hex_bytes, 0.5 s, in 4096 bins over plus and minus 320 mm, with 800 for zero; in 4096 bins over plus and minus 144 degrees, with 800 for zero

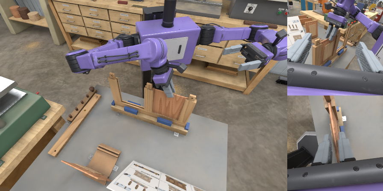R 114 473 401, 39 91 -15, -36 0 -93, 19. L 355 348 469, -97 7 -22, -22 0 98, 94. Base. Camera 752, 0 78 63, 100 1 0

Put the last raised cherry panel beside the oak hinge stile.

8348037898008008009CF800800800800800800000800800800
